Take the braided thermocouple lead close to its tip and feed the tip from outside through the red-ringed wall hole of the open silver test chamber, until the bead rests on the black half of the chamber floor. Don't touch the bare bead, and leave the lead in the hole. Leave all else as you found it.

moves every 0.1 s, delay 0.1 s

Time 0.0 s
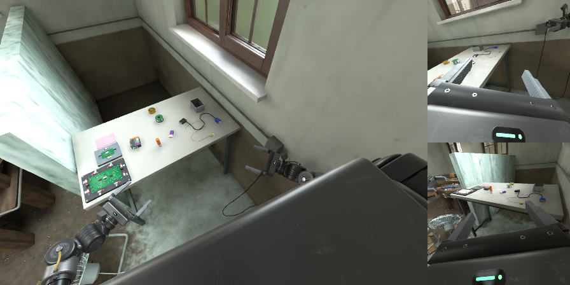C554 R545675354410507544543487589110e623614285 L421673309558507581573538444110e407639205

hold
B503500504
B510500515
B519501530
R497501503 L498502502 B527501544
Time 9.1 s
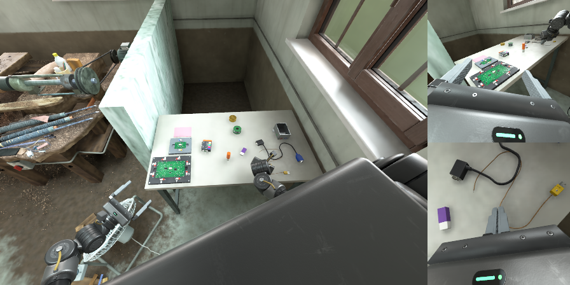C554 R573709361535577553583500444001e586640272 L421673309558507581573538444110e407639205

R495496479500497500500
R492498480
R490499481500498500500
R491499484500498500500
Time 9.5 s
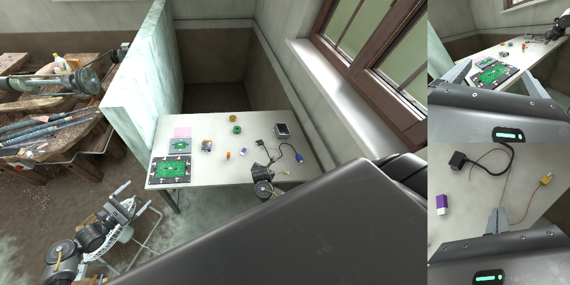C554 R570707351533577555585501447001e590639266 L421673309558507581573538444110e407639205

R493499487500498499500
R496500493
hold
hold
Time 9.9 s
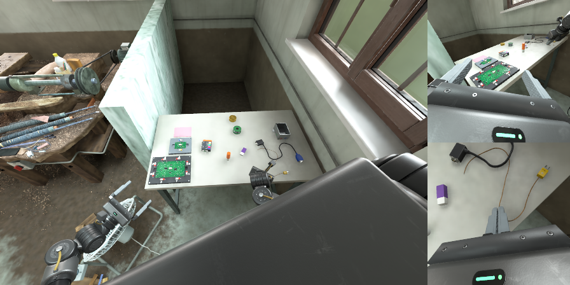C554 R568707348533577555586500449001e590639264 L421673309558507581573538444110e407639205

hold
hold
hold
hold
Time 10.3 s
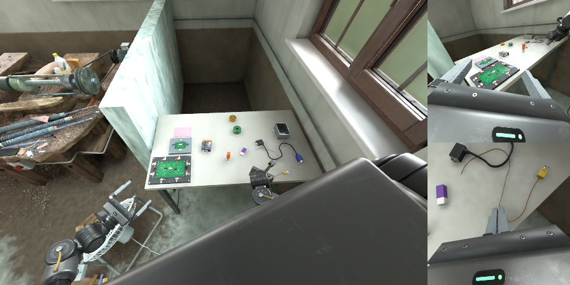C554 R568707348533577555586500449001e590639264 L421673309558507581573538444110e407639205

R499500500
hold
hold
hold
Re505498505
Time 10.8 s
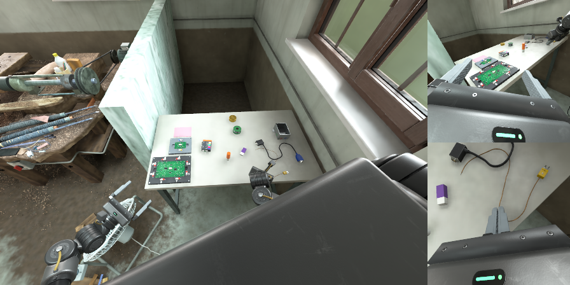C554 R568707348533577555586500449001e590639264 L421673309558507581573538444110e407639205

Re515493516
R500500501e522489526
Re523486530
Re521485531
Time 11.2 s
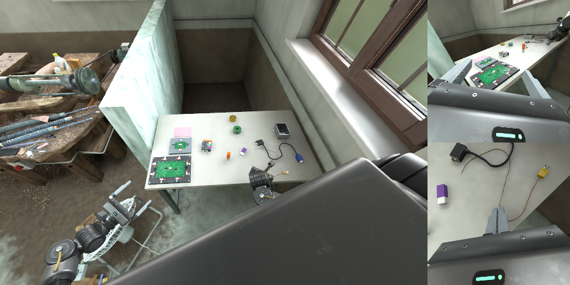C554 R567707348533576555586500449001e595637271 L421673309558507581573538444110e407639205

Re523481538
Re520481536
R500501499499500501500e514484528
Re512484527
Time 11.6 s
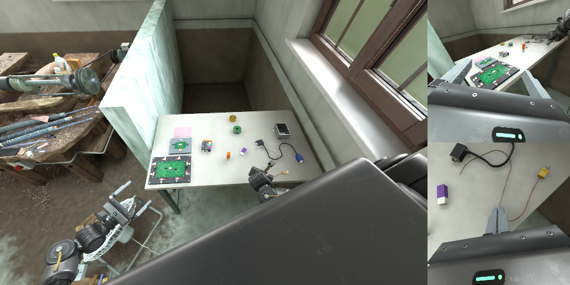C554 R567707348533576555586500449001e602631283 L421673309558507581573538444110e407639205

Re509485525
Re507485525
R499499500e505486523
R492499500500501500500e498492519
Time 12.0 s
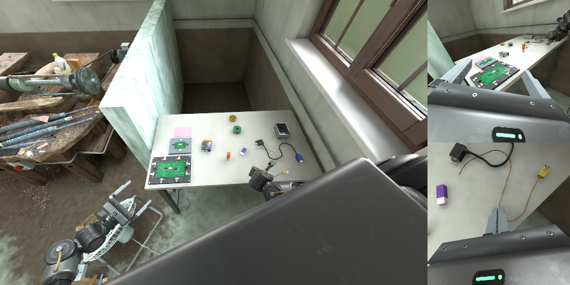C554 R568707348533577555586500449001e606624295 L421673309558507581573538444110e407639205

R484500499500502500500e488501513
R475500499499503500500e480507509
R469500499499504500500e474510509
R466500501500505500500e469512509
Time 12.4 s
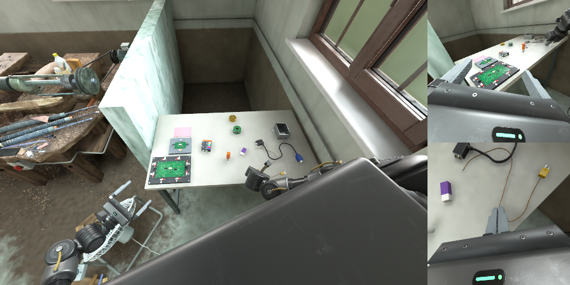C554 R561707348534577554585500447001e602623301 L421673309558507581573538444110e406639205

R466500502500505500500
R466500503500505500500
R467500503500505500500
R467501502500504500500
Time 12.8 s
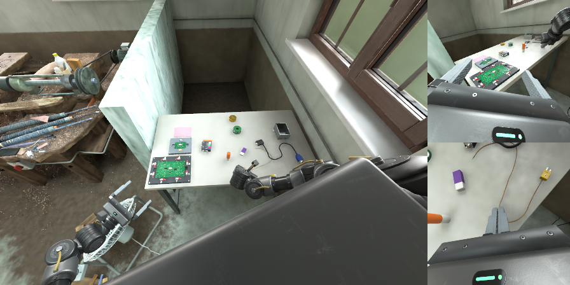C554 R547708349538577552581500441001e588628305 L421673309558507581573538444110e407639205

R466501502500504500500
R466501502500503500500
R466502503500503500500
R466503501
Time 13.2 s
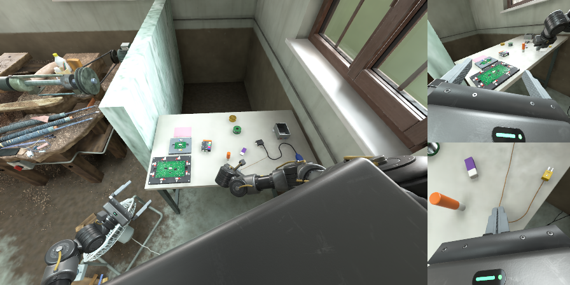C554 R531708350541577549577500436001e571632306 L421673309558507581573538444110e407639205

R467503501500502501500
R470503500
R474503500500501500500
R481503500
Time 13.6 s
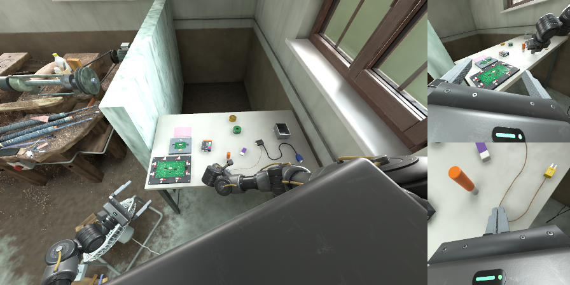C554 R519709350542577548575500434001e561634305 L421673309558507581573538444110e407639205

R486502500
R492501500
hold
hold
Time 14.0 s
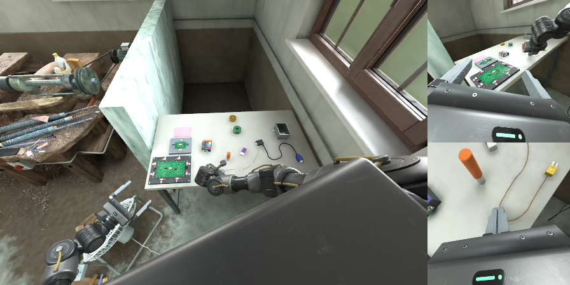C554 R513710350543577548575500434001e553634304 L421673309558507581573538444110e407639205

hold
hold
hold
hold
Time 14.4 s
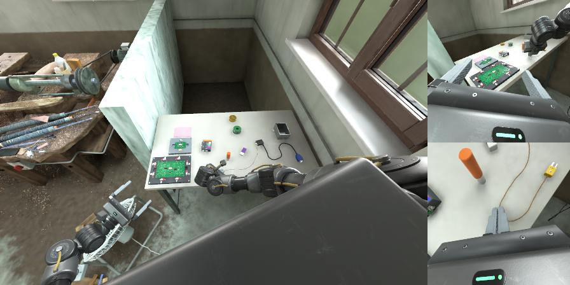C554 R513710350543577548575500434001e553634304 L421673309558507581573538444110e407639205

hold
hold
R500500500500500500517
hold
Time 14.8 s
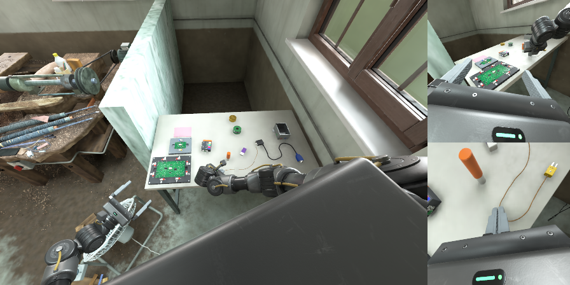C554 R513710350543577548575500434001e553634304 L421673309558507581573538444110e407639205

hold
hold
R501499500500500500506
R503493502
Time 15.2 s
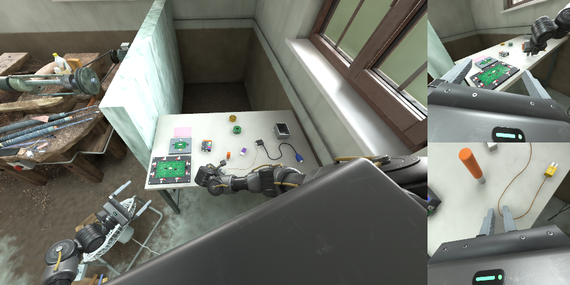C554 R513710350543577548575500434018e553634304 L421673309558507581573538444110e407639205

R506485504500498500500
R518482510500495500500
R532484516500491500500
R541487521500489500500
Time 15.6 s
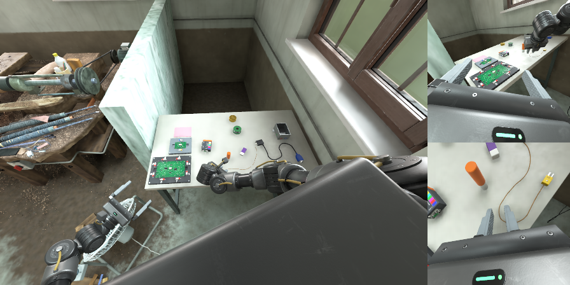C554 R518704353540577550578500438024e566631310 L421673309558507581573538444110e407639205

R543490521500489500500
R543493522500489500500e546493493
R542496524500489500500e543495486
R541500526501490500500
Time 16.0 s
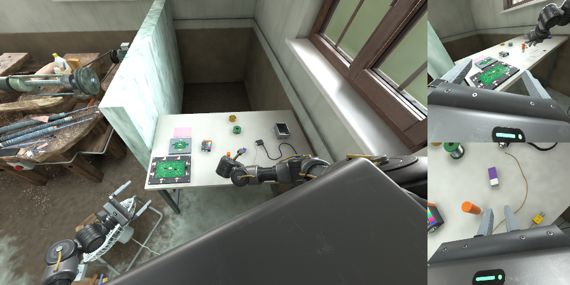C554 R534701361532577555586500450024e581628309 L421673309558507581573538444110e406639205

R540503529501490500500
R539506530501490500500
R540507530501490500500
R536508526501492500500
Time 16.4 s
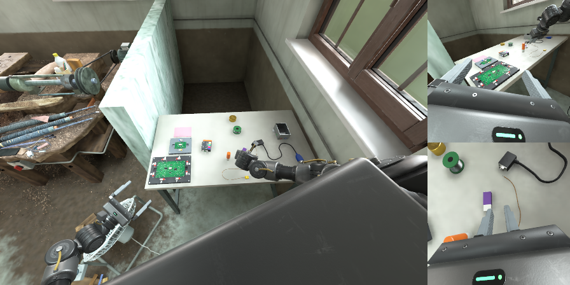C554 R551702373524576560593500463024e596626303 L421673309558507581573538444110e407639205

R532510522501493500500
R526510517501495500500
R520510512500497500500
R510507507
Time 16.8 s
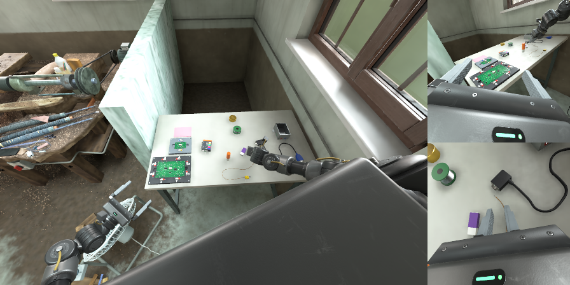C554 R565706383518575563596500473024e602623302 L421673309558507581573538444110e407639205

R504503503
hold
hold
R500500499500500500497
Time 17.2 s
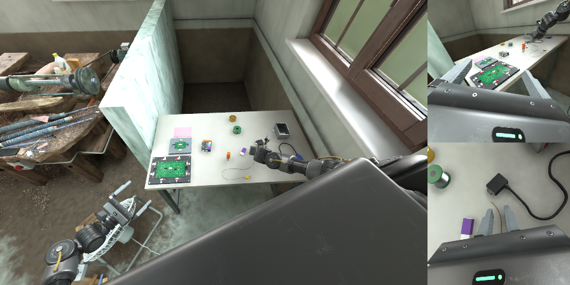C554 R568708385517576563597500474024e602622303 L421673309558507581573538444110e407639205

R500501500500499500496
R500503500500497500500
R500504501500497500497
R499505500500498500500
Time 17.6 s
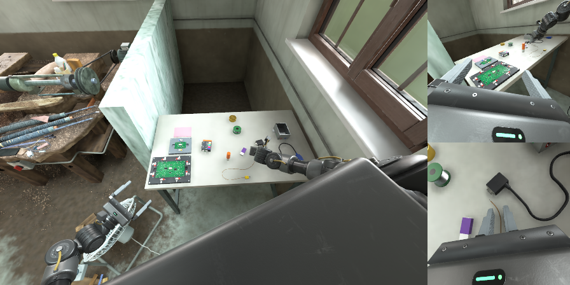C554 R568709385515576564597500476017e602622303 L421673309558507581573538444110e407639205

R499505500500499500497
R500506500
R500505500500500500497
R500504500
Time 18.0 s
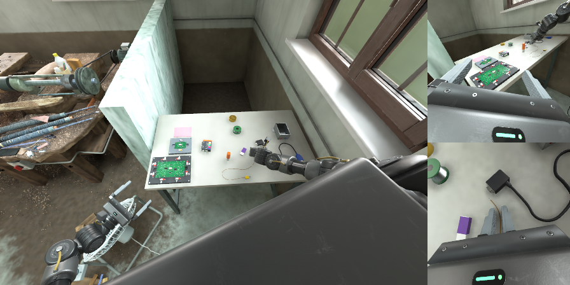C554 R568711385514576564597500478011e601623303 L421673309558507581573538444110e407639205

R501505500500500500497
R500500500
hold
hold
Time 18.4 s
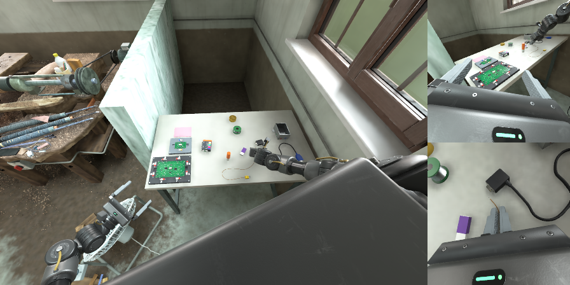C554 R567711385514575564598500478006e601623303 L421673309558507581573538444110e407639205

hold
R501500501500500500503
hold
hold
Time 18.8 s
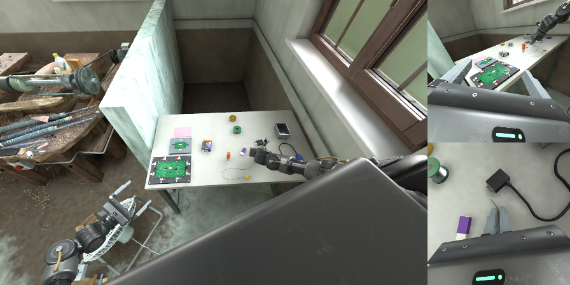C554 R568711385514576564597500478009e601623303 L421673309558507581573538444110e407639205

hold
R501501499501500500497
hold
hold
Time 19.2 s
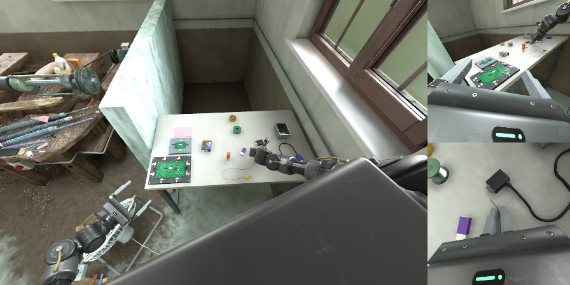C554 R568711385514575565597500478008e601623303 L421673309558507581573538444110e407639205

R500501500
hold
hold
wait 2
R500495501
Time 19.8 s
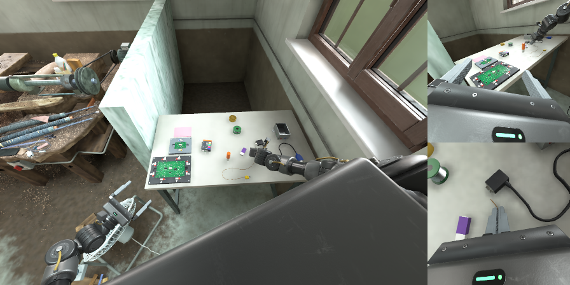C554 R568711385515575565597500478002e601623303 L421673309558507581573538444110e407639205

R501490501
R502486502500500500497
R501487501
R501491500
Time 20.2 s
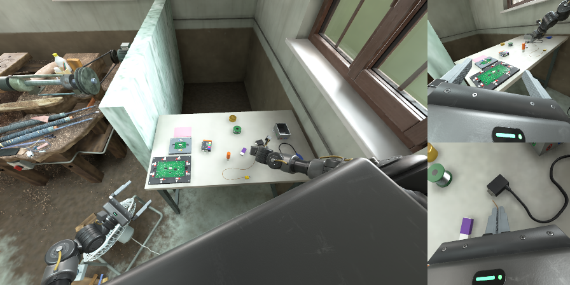C554 R568706385514575564598500478000e604621303 L421673309558507581573538444110e407639205

hold
hold
hold
hold
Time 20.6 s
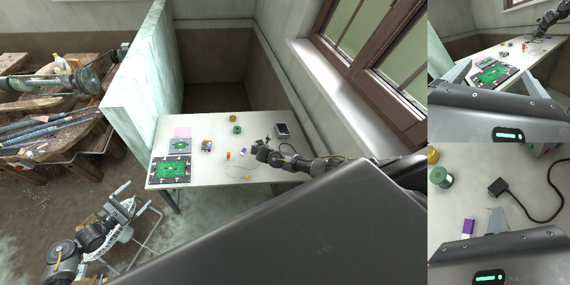C554 R569705385514575564598500478000e605620303 L421673309558507581573538444110e407639205

hold
hold
hold
hold
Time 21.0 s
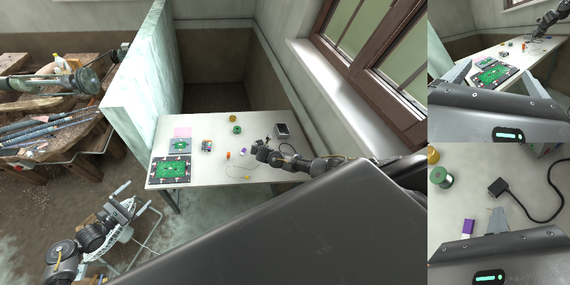C554 R569705385514575564598500478000e605620303 L421673309558507581573538444110e407639205

R499504500
R499508499500500500518
R498509499
R499508499
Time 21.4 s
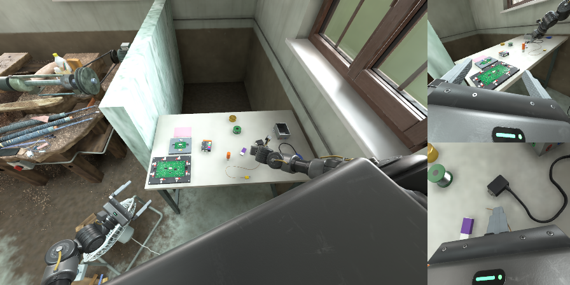C554 R568708385514575564598500478000e604621303 L421673309558507581573538444110e407639205

R499505499
hold
R500500500
hold
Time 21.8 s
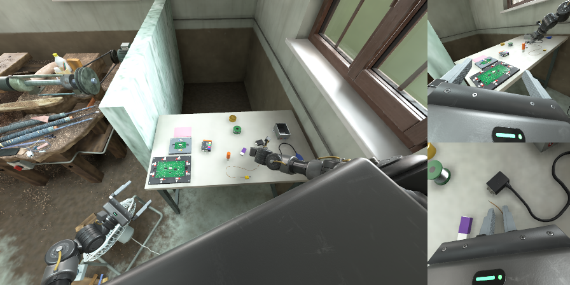C554 R568709385514575564598500478018e602622303 L421673309558507581573538444110e407639205

hold
R501500500500495500500
R501500500500490500500
R502501500500487500500
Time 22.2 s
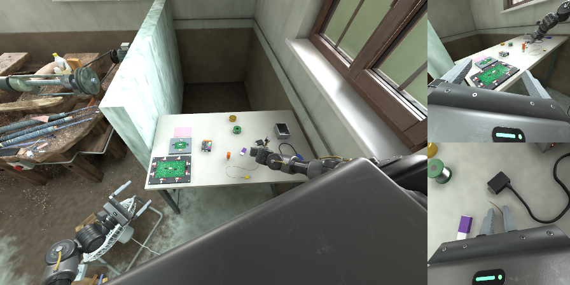C554 R568709385511575565598500482018e603622303 L421673309558507581573538444110e407639205

R502501500500486500497
R502500499500487500500
R502500499499488500500
R501502499499493500497
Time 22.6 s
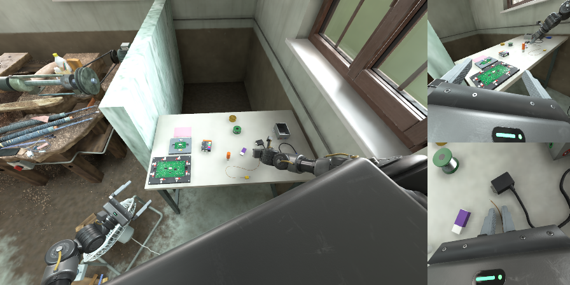C554 R569710385499575566600500501015e607618304 L421673309558507581573538444110e407639205

R501503501500497500500
R499504500500499500497
hold
R500501500
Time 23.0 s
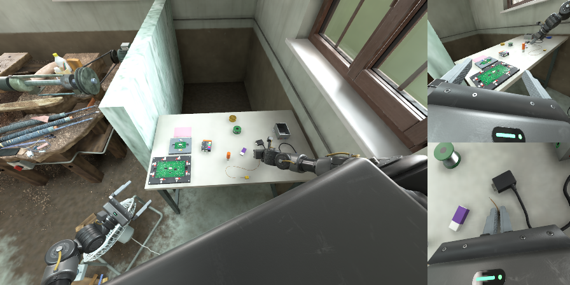C554 R569711385496576565600500506008e608617304 L421673309558507581573538444110e407639205

R500501500500501500497
hold
R501500500500500500500
hold
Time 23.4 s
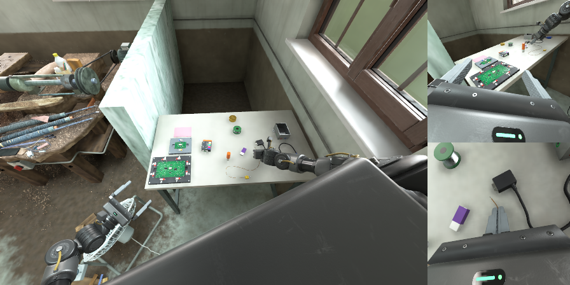C554 R569711385496575566600500506001e608618304 L421673309558507581573538444110e407639205

hold
hold
R501495501500501500500
R502490501500502500500
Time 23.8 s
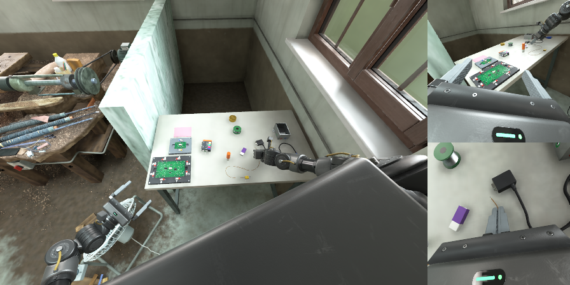C554 R569710385496575566600500506001e608617304 L421673309558507581573538444110e407639205

R503488501500502500500
R502489500500502500500
R501493500
R500497500
